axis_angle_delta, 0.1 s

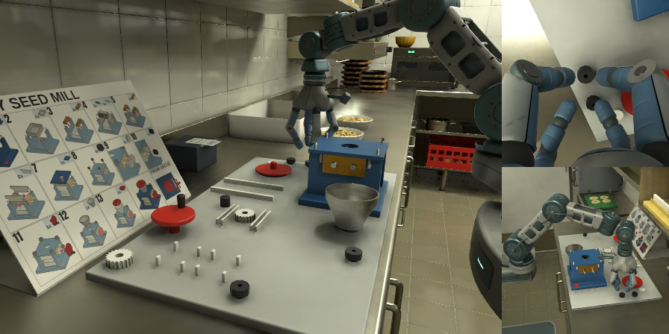R 545 -345 934, 0 0 -100, 91 41 0, 40, tips 0 -29 157, 30 0 158, 0 30 158, -29 0 157. Base. Camera 308 717 1199, 35 -89 -30, -93 -37 1

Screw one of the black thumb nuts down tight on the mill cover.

position: 0.1 0.1 -0.8; rotation: 0.00 0.00 1.00 4.0; gripper: 4.0; thumb: 0.0 0.0 0.0; index: 0.0 0.0 0.0; middle: 0.0 0.0 0.0; ring: 0.0 0.0 0.0
base: 0.0 0.0 0.0
